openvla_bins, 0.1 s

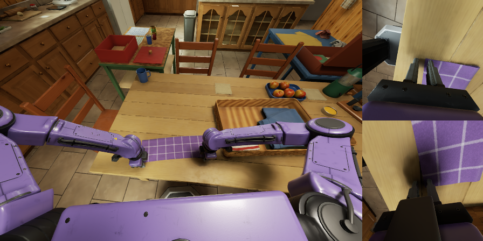R 137 201 671, 0 60 80, -6 -80 60, 24. L -208 229 653, 0 60 80, -6 -80 60, 24. Base. Camera 685, 0 -57 -82

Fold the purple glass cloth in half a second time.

128 127 127 128 128 128 65 128 128 128 128 128 128 65 128 128 128
